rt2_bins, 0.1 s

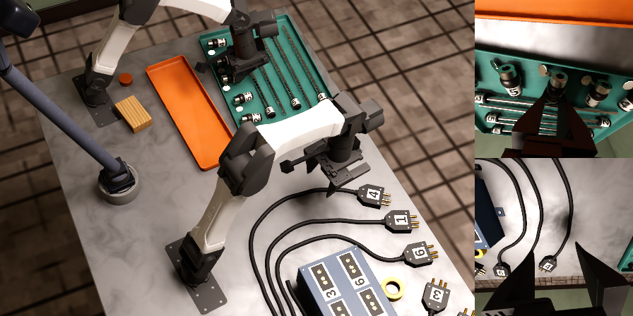R 399 -284 946, 3 0 -100, -5 100 0, 75. L 425 164 846, 18 -3 -98, 18 98 1, 22. Camera -216 -974 2376, 28 49 -83, 88 -48 1

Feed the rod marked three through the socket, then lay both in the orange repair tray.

0 129 141 126 128 123 139 0 125 130 138 128 126 138 213
